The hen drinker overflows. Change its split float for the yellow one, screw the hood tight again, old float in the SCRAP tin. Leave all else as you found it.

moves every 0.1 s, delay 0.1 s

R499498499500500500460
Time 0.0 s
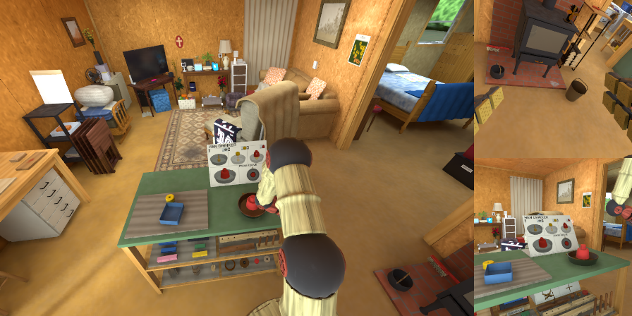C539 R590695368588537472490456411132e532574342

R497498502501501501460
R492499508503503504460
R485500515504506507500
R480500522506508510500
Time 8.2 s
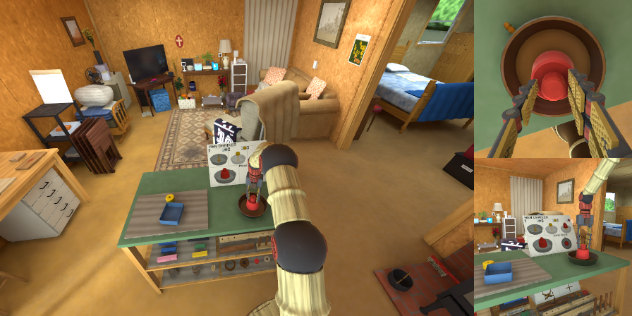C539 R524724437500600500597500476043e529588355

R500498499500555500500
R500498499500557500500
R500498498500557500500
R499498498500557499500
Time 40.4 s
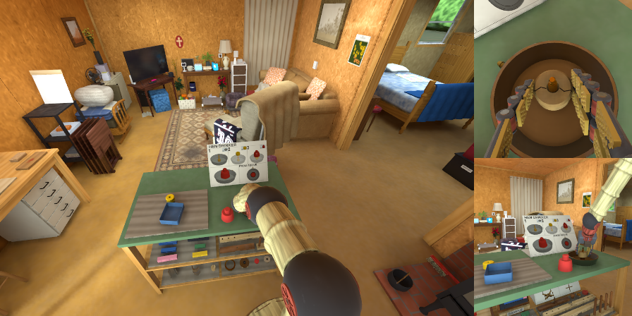C539 R523735436530573561590500455052e519604328

R501488499
R501477499
R500462499
R499453498
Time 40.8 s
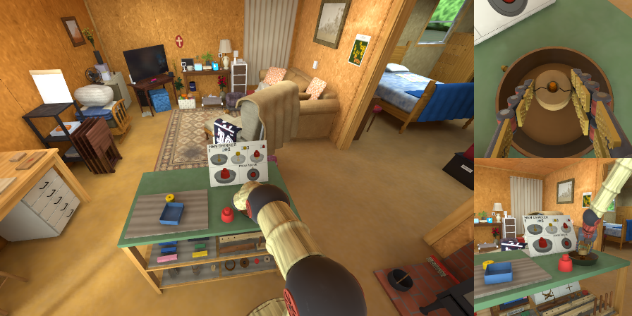C539 R524731436530573561590500456052e520600326

R491451497500499500500
R481457495500497500500
R465474492500495499500e488485491
R453490490500494499500e482497494
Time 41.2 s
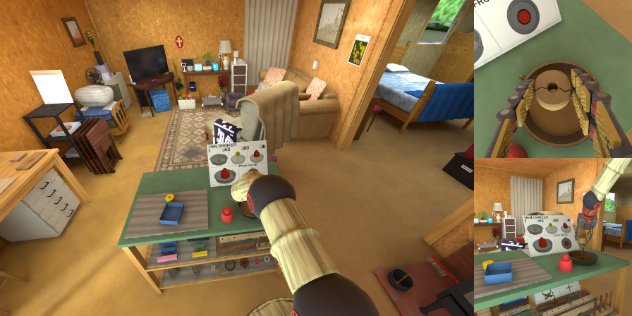C539 R518711435528573562591501459052e519586322

R447501488500493500500
R446501488500492501500
R448503487500492500500
R449502487500492500500
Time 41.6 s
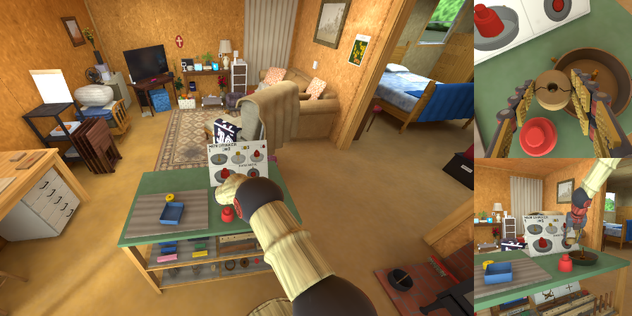C539 R496711430522573565595500468052e512585318

R449502487500492501500
R449502488500492501500
R449503487499492501500
R449503488499492501500
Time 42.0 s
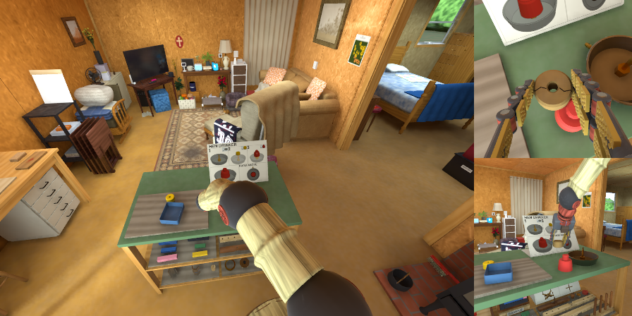C539 R474712425515573567598499478052e504586316

R448502488500492501500
R449503488500492500500
R449502488500492500500
R449501488500492501500
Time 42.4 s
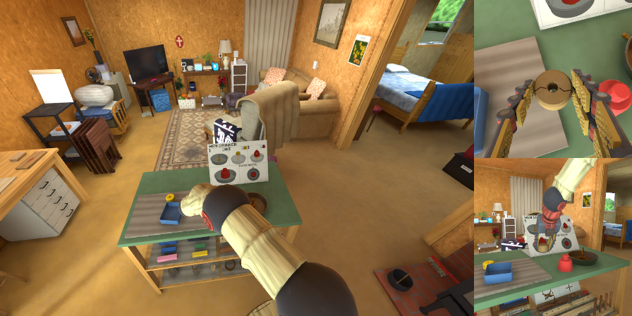C539 R452714420508573568599499489052e495588316

R449501487500492501500
R450502487500492501500
R449502488500492501500
R450502488500493501500
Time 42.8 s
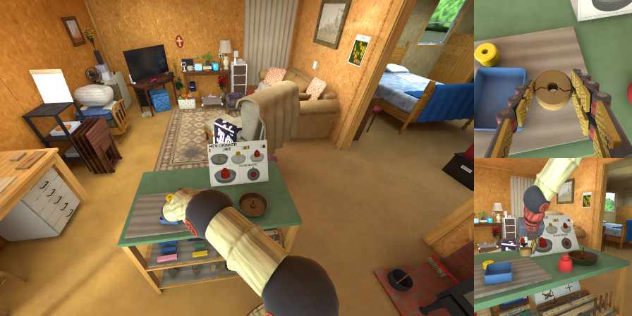C539 R432715416501573568600499499052e485591314

R453502489500493501500
R457501489500493501500
R465501491500494501500
R474499493500495501500
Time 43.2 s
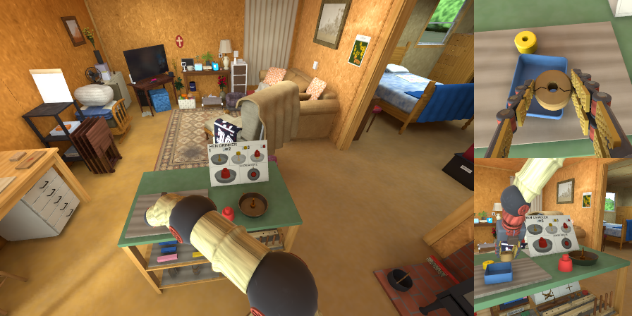C539 R410717411494573568600500510052e476595314

R487499496
Re497511500
hold
hold
